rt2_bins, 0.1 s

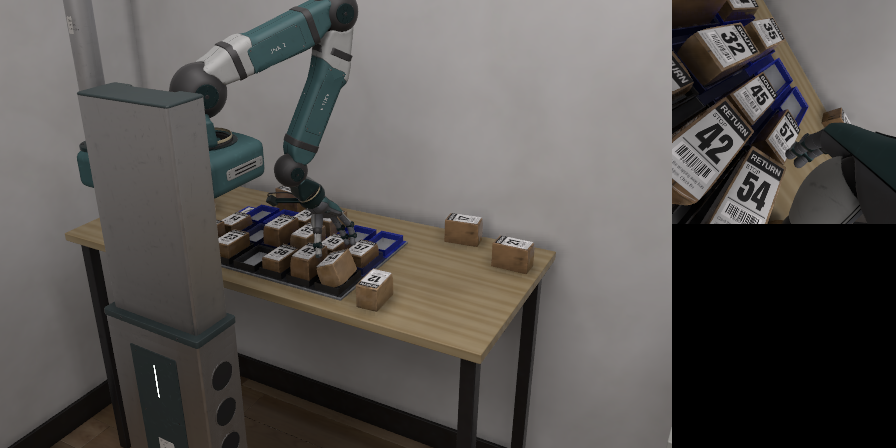R 311 -149 105, -14 -30 -94, 99 -6 -13, 96, tips 15 -15 122, 21 108 123, 4 109 124. Base. Camera -978 -1006 851, 76 50 -40, 54 -84 -3

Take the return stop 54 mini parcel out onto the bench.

0 128 128 126 128 128 128 0 128 128 128 128 128 128 128 128 128 128 128 128
